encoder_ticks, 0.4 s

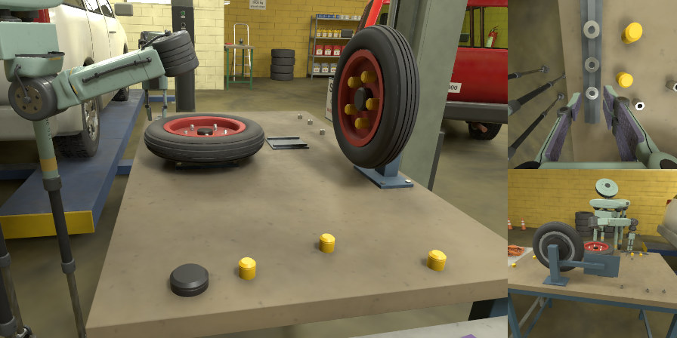R joints -4 107 -79 120 -70 90 17, 379 369 57, 0 0 -100, 95 32 0, 36. Torso joints 619. Base. Camera 885 -872 357, -12 93 -35, 99 14 3
2003,3269,1144,3418,1256,3072,2246,36,619,0,0,2048

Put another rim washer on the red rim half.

2005,3264,1137,3423,1247,3065,2247,36,619,0,0,2048
